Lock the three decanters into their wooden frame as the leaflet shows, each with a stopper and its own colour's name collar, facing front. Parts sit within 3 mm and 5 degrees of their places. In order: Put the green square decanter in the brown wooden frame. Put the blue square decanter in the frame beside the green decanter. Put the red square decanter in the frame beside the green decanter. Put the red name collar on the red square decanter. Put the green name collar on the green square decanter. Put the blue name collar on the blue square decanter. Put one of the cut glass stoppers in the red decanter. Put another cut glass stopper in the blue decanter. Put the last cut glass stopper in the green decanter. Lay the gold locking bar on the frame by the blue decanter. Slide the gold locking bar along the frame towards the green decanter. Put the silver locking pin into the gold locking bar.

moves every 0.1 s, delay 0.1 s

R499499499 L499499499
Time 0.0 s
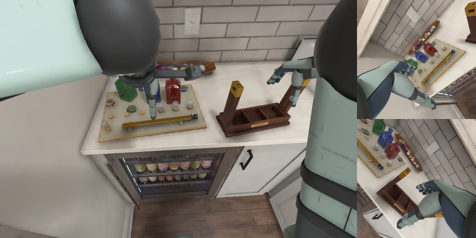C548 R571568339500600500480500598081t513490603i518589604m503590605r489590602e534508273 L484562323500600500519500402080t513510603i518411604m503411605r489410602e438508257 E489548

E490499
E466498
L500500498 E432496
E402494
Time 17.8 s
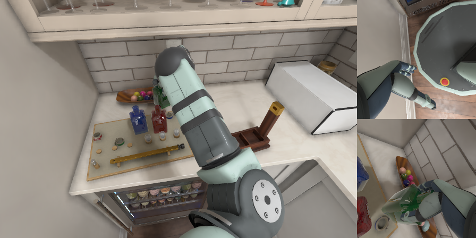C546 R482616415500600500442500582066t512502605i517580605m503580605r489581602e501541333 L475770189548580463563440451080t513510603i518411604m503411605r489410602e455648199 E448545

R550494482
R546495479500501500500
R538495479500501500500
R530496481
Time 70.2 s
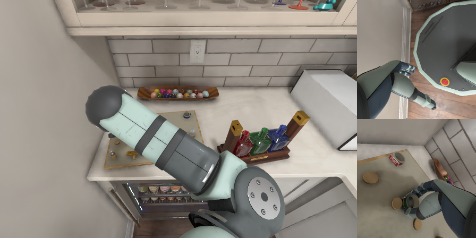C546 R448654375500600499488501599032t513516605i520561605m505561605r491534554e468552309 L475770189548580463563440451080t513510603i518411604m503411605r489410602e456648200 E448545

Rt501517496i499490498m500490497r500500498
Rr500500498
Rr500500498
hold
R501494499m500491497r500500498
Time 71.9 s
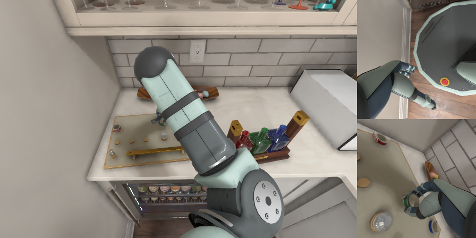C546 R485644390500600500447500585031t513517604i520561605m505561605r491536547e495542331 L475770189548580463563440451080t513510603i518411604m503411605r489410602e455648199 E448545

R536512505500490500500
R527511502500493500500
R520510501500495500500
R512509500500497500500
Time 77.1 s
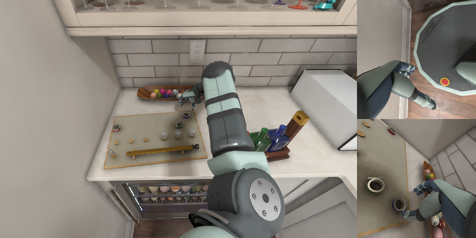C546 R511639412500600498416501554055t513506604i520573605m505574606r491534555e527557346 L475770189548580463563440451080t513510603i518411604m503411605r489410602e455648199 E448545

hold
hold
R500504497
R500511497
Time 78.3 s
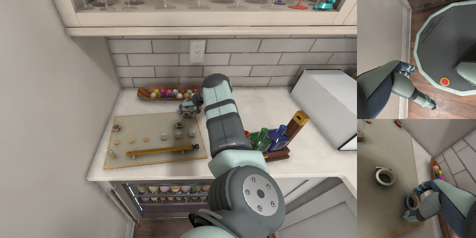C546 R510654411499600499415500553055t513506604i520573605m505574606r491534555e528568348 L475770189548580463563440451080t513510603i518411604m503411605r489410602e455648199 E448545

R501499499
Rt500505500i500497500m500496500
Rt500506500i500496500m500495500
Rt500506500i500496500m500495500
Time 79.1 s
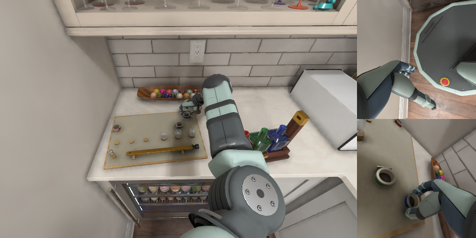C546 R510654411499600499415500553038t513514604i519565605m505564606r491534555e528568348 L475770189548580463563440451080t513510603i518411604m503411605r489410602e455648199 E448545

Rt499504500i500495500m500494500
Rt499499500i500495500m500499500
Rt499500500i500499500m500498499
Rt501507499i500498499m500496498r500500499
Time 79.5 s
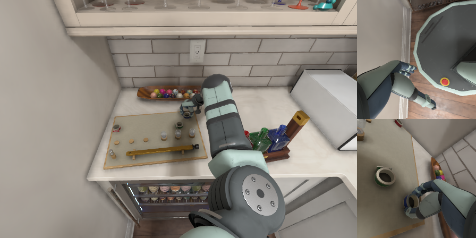C546 R510654411499600499415500553035t512514605i520561606m505561606r491534555e528568348 L475770189548580463563440451080t513510603i518411604m503411605r489410602e455648199 E448545

Rt502515498i500495499m500493498r500500497
Rt502519496i499492499m500492498
Ri499492499r500500498
Rt501518496i499491498m500490497r500500498
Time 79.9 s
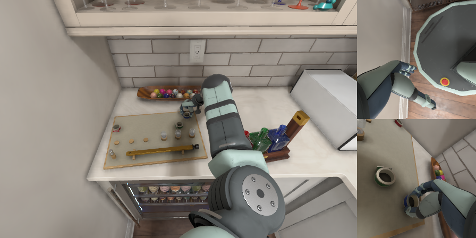C546 R510654411499600499415500553031t513517604i520560606m505561605r491534553e528568348 L475770189548580463563440451080t513510603i518411604m503411605r489410602e455648199 E448545

Rt501517496r500500498
Rr500500498
hold
Rr500501498
R500495498
R500489498
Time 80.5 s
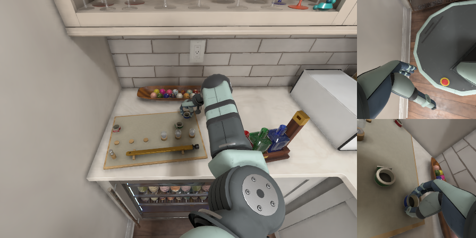C546 R510654411499600499415500553031t513517604i520560605m505561605r491535549e528568348 L475770189548580463563440451080t513510603i518411604m503411605r489410602e455648199 E448545

R500487499500502500500r500501498
R500489499500505500500
R501494499500509499500
R501498500500514499500
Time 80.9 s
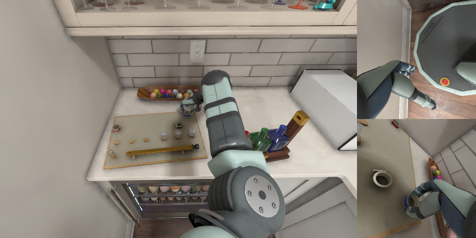C546 R511649411499600499418500557031t513517604i520560605m505561605r491536547e525563347 L475770189548580463563440451080t513510603i518411604m503411605r489410602e455648199 E448545

R503501500501517500500
R503503500501518500500
R503503500501519499500e484493497
R503502500500519499500
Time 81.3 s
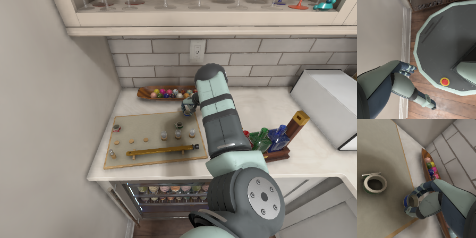C546 R512651412499600499435500576031t513517604i520560605m505561605r491536547e520558346 L475770189548580463563440451080t513510603i518411604m503411605r489410602e455648199 E448545

R503500499500519500500
R502500499501519500500
R502500498501519500500
R502499497500519500500
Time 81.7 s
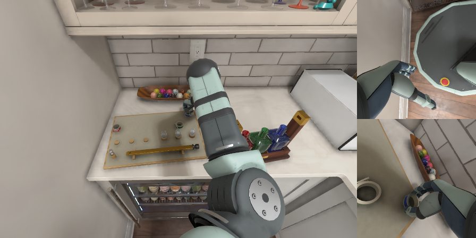C546 R513651413500600500460500592031t513517604i520560605m505561605r491536547e514554344 L475770189548580463563440451080t513510603i518411604m503411605r489410602e454648200 E448545

R502498496500519500500
R501497495500519499500
R501497495501519499500
R502496495501519500500
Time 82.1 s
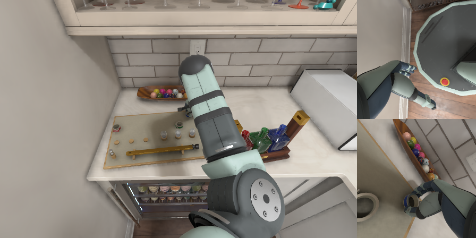C546 R513651412500600500488500599031t513517604i520560605m505561605r491536547e509550341 L475770189548580463563440451080t513510603i518411604m503411605r489410602e454648200 E448545

R502496495500519500500
R502497495500519500500
R502497495500519500500
R502496495500520500500e486501495
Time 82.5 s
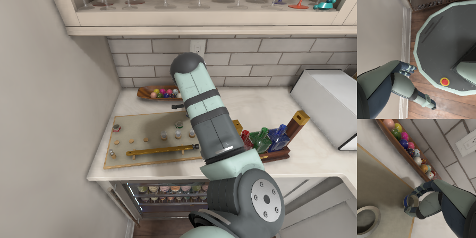C546 R514650410500600500517500599031t513517604i520560605m505561605r491536547e505549339 L475770189548580463563440451080t513510603i518411604m503411605r489410602e455648200 E448545

R501496495500520500500
R501497494500519500500
R502497494501519500500
R502497494501519500500
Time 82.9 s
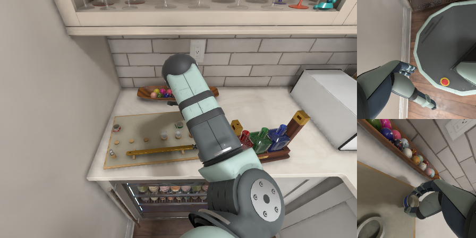C546 R515649408500600500545500589031t513517604i520560605m505561605r491536547e500549338 L475770189548580463563440451080t513510603i518411604m503411605r489410602e455648200 E448545

R502497494500519500500
R502498493500519500500
R502498492500519500500
R502498491500519500500
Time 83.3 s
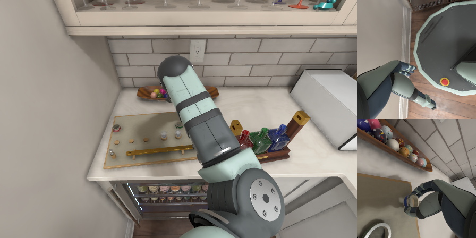C546 R516648406500600500569500573031t513517604i520560605m505561605r491536547e498550337 L475770189548580463563440451080t513510603i518411604m503411605r489410602e455648200 E448545

R502498491500519499500
R502499491500519500500
R502499492500518500500
R502499493500516500500
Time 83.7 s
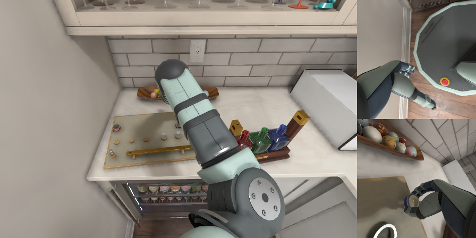C546 R517648403500600500586500550031t513517604i520560605m505561605r491536547e497553337 L475770189548580463563440451080t513510603i518411604m503411605r489410602e455648200 E448545

R501501494500512500500
R501506495500507500500
R501509496500504500500
R501509498
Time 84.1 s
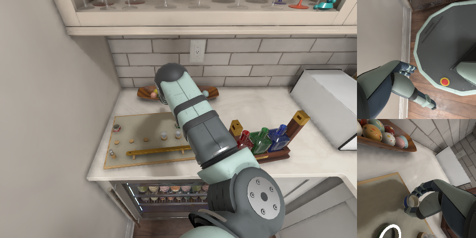C546 R517650401500600500593500536031t513517604i520560605m505561605r491536547e496556338 L475770189548580463563440451080t513510603i518411604m503411605r489410602e455648200 E448545

R501507499
R500503499
hold
hold
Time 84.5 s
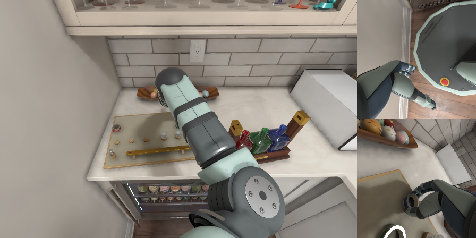C546 R517653401500600500594500535031t513517604i520560605m505561605r491536547e496558339 L475769189548580463563440451080t513510603i518411604m503411605r489410602e455648200 E448545

hold
Rt501509498i499496499m500495499
Rt501500500i500499500m500499500
Rt500499500i500501500m500501500
hold
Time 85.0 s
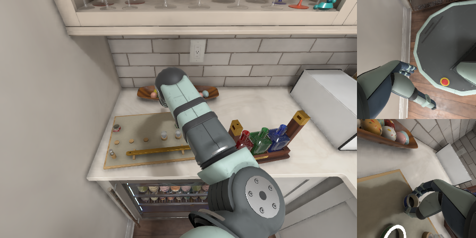C546 R517653401500600500593500536033t514515605i520560606m505561606r491536547e496558339 L475769189548580463563440451080t513510603i518411604m503411605r489410602e455648200 E448545

Ri500501500m500501500
Rt500499500i500501500m500501500
Rt500496500i500506500m500506500
Rt499492500i500509500m500508500r500499504
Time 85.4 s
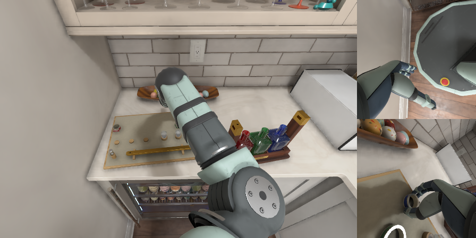C546 R517653401500600500593500536036t513514605i520562606m505563606r491536547e496558339 L475770189548580463563440451080t513510603i518411604m503411605r489410602e455648200 E448545

Ri500508500m500508500r500498505
Rt500496500r500498505
Rt500499500r500499504
Rr500500503
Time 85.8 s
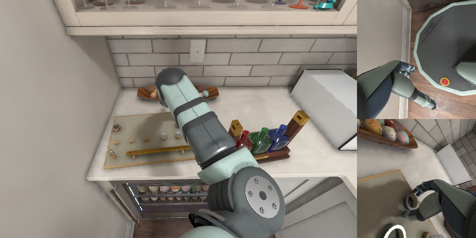C546 R517653401500600500593500536052t513507605i520571606m505572606r492534552e496558339 L475770189548580463563440451080t513510603i518411604m503411605r489410602e455648200 E448545

hold
Rr500500501
Rr500500501
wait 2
R500493499t500498500i500502500m500502500
R500485499
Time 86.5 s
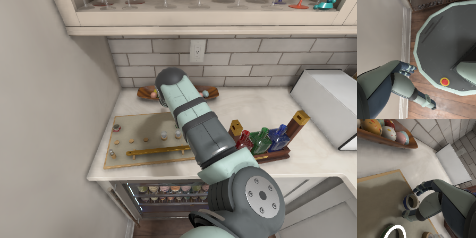C546 R517653401500600500593500536052t513507605i520571606m505572606r491534555e496557338 L475770189548580463563440451080t513510603i518411604m503411605r489410602e455648200 E448545

R500475498
R499470497500499500500
R495474497500496500500
R490482496500493500500
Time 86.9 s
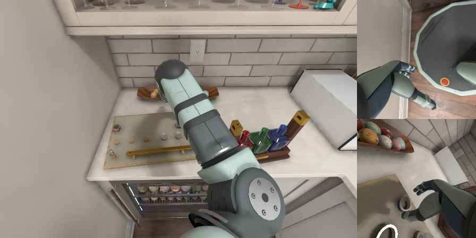C546 R517643401500600500593500537055t513505605i520573606m505574606r491534555e496549336 L475770189548580463563440451080t513510603i518411604m503411605r489410602e455648200 E448545

R484486494500488500500
R478487493500484500500
R475486492500482500500
R473486491500481500500
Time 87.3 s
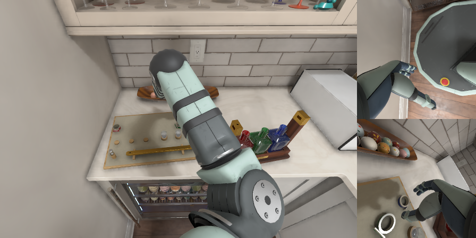C546 R509637399500600500584500554055t513505605i520573606m505574606r491534555e494542330 L475769189548580463563440451080t513510603i518411604m503411605r489410602e455648200 E448545

R471488491500480500500
R469491491500480500500
R467494491500481500500
R465495492500481500500
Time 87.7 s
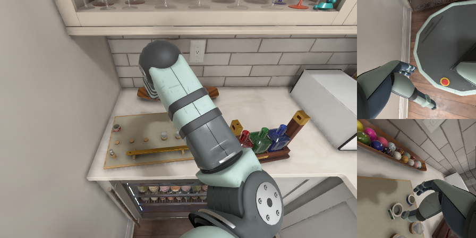C546 R496632396500600500565500576055t513505605i520573606m505574606r491534555e490536324 L475770189548580463563440451080t513510603i518411604m503411605r489410602e455648200 E448545

R463497492500481500500e486498487
R461499491500481500500
R460500491500481500500
R459500492500481501500
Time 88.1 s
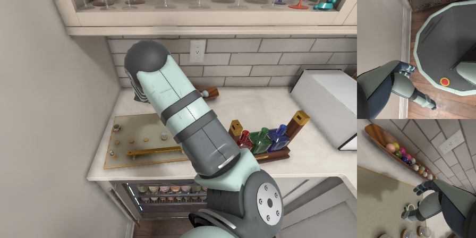C546 R480632392500600500540500591055t513505605i520573606m505574606r491534555e485536319 L475770189548580463563440451080t513510603i518411604m503411605r489410602e455648200 E448545

R460501493500481501500
R459501493500480500500
R459501493500481500500
R459502493500481500500
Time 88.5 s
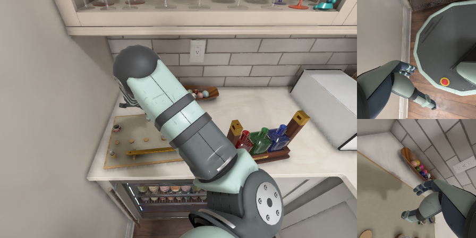C546 R462632390500600500512500599055t513505605i520573606m505574606r491534555e480537316 L475770189548580463563440451080t513510603i518411604m503411605r489410602e455648200 E448545

R458503494500481501500
R457503495500481501500
R457503495499481501500
R457504496499481501500
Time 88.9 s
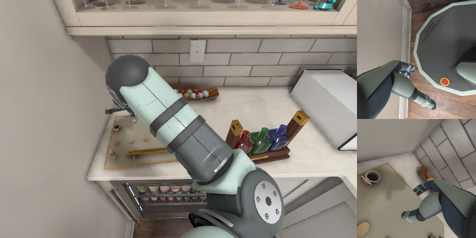C546 R443634388500600500483500599055t513505605i520573606m505574606r491534555e477542316 L475770189548580463563440451080t513510603i518411604m503411605r489410602e455648200 E448545

R459504497500482501500
R463504497500484500500
R469503497500487500500
R476502498500489501500
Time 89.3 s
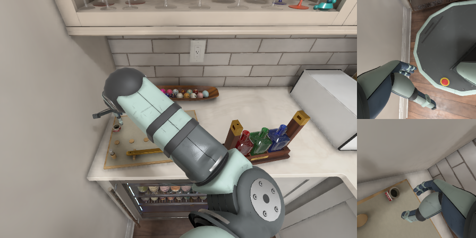C546 R426636386500600499459501591055t513505605i520573606m505574606r491534555e474550317 L475770189548580463563440451080t513510603i518411604m503411605r489410602e455648200 E448545

R484501498500493501500
R491501499500496501500
hold
R500499499
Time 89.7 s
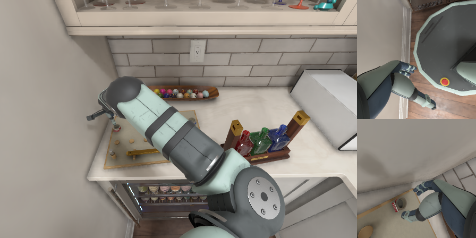C546 R419637386499600499450501587055t513505605i520573606m505574606r491534555e474553318 L475770189548580463563440451080t513510603i518411604m503411605r489410602e455648200 E448545

R501498499500500500500
hold
R501499499
hold
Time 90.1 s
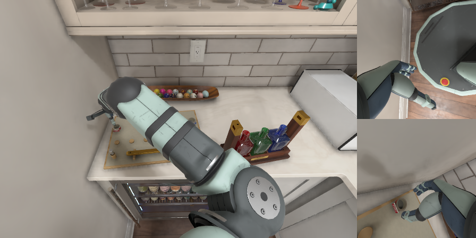C546 R419637386499600499450501587055t513505605i520573606m505574606r491534555e474553318 L475770189548580463563440451080t513510603i518411604m503411605r489410602e455648200 E448545

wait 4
R501499500
hold
hold
hold
R502503499
R502509500
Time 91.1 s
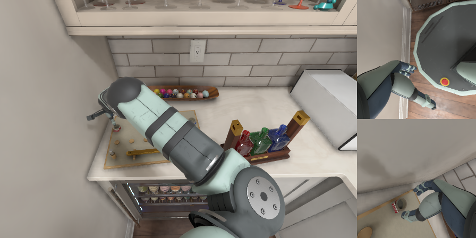C546 R419637386499600499450501586055t513505605i520573606m505574606r491534555e474553319 L475770189548580463563440451080t513510603i518411604m503411605r489410602e455648200 E448545

R502517502
R502523503500499500500
R502523502
R501520501
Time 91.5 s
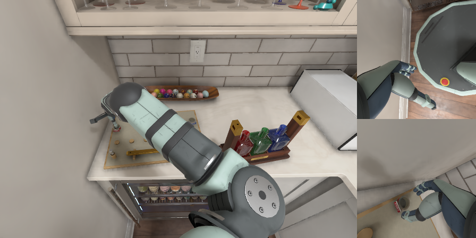C546 R420645387500600499449501586055t513505605i520573606m505574606r491534555e473560321 L475770189548580463563440451080t513510603i518411604m503411605r489410602e455648200 E448545

R501516500
R501513500
R501510499501500500500
R501507499
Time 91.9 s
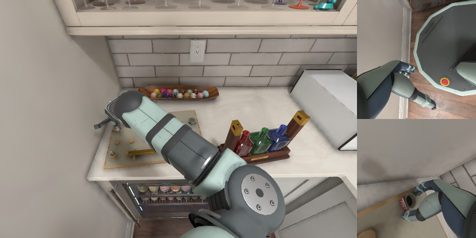C546 R420652388499600499449501586055t513505605i520573606m505574606r491534555e473566322 L475770189548580463563440451080t513510603i518411604m503411605r489410602e455648200 E448545

R501504499
hold
hold
Rt500501500i500499500m500498500
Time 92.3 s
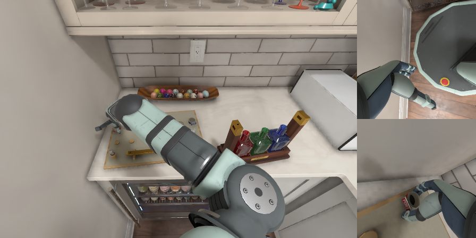C546 R420654388500600499449500586055t513505605i520573606m505573606r491534555e473567322 L475770189548580463563440451080t513510603i518411604m503411605r489410602e455648200 E448545

Rt500504500i500496500m500495500
hold
Rt500504500i500496500m500495500
Rt500504500i500496500m500494500
Rt500504500i500495500m500494500
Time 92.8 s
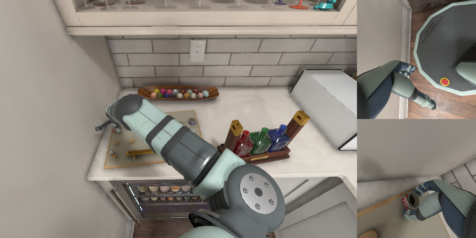C546 R420654388500600499449500586045t513510605i520568606m505567606r491534555e473567322 L475770189548580463563440451080t513510603i518411604m503411605r489410602e455648200 E448545

Rt500504500i500495500m500494500
Rt500499500i500494500m500499500
Rt500501500i500499500m500498499
Rt500508499i499497499m500496498r500500499
